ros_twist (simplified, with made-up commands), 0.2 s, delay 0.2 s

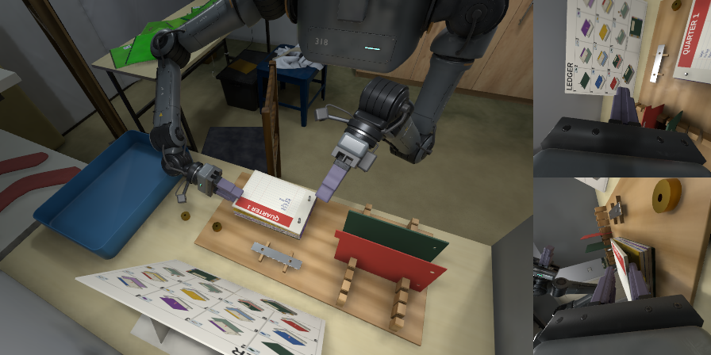R 461 -178 69, 0 95 -30, 1 -30 -95, 27. L 495 78 259, 72 -25 -65, -67 0 -74, 0. Base. Camera 817 141 704, -55 -33 -77, -43 90 -7

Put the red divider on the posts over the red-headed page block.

right_twist: {linear: {x: 0.018, y: 0.073, z: 0.082}, angular: {x: 0.08, y: -0.64, z: 0.13}}
right_gripper: {position: 0.019}
left_twist: {linear: {x: 0.000, y: 0.000, z: 0.000}, angular: {x: 0.00, y: 0.00, z: 0.00}}
left_gripper: {position: 0.000}
cmd_vel: {linear: {x: 0.000, y: 0.000}, angular: {z: 0.00}}
